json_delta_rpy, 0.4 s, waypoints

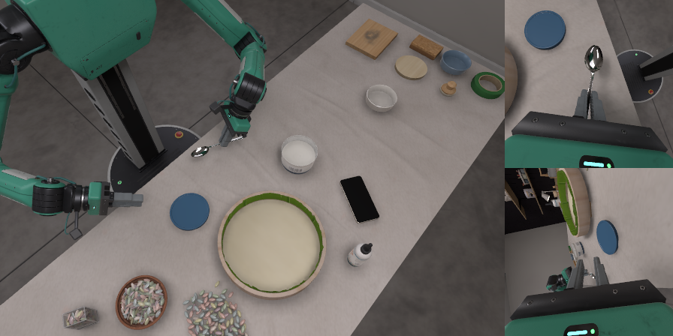R 495 -258 123, 58 71 -39, -26 -30 -92, 20. L 505 57 74, -11 -47 -88, -89 43 -11, 7. Camera 968 -314 976, -32 35 -88, 73 68 0

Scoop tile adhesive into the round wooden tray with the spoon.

{"right": {"position": {"x": 0.0, "y": 0.3, "z": 0.0}}, "left": {"position": {"x": 54.4, "y": 56.6, "z": 51.9}, "rotation": {"roll": 9.7, "pitch": -0.4, "yaw": 2.8}, "grip": 0.00}}
